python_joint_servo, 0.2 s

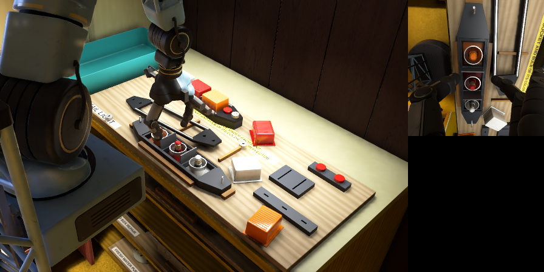R joints -25 35 -9 133 31 12 -4, 514 143 101, 4 3 -100, 99 -14 4, 68, tips 0 -47 176, 30 120 161, 0 45 178, -30 122 159. Torso joints 637. Base. Camera -221 -559 827, 63 50 -60, 64 -76 4
arm.servo_j([-0.442, 0.602, -0.165, 2.316, 0.533, 0.209, -0.073])
arm.gripper.move(0.068)
arm.move_thumb(0.000, -0.047, 0.176)
arm.move_index(0.030, 0.120, 0.161)
arm.move_middle(0.000, 0.045, 0.178)
arm.move_ring(-0.030, 0.122, 0.159)
torso.move(0.637)
base.move(0.000, 0.000, 0.000)

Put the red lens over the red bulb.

arm.servo_j([-0.447, 0.611, -0.257, 2.238, 0.525, 0.304, -0.010])
arm.gripper.move(0.070)
arm.move_thumb(0.000, -0.048, 0.176)
arm.move_index(0.030, 0.124, 0.157)
arm.move_middle(0.000, 0.046, 0.178)
arm.move_ring(-0.030, 0.125, 0.157)
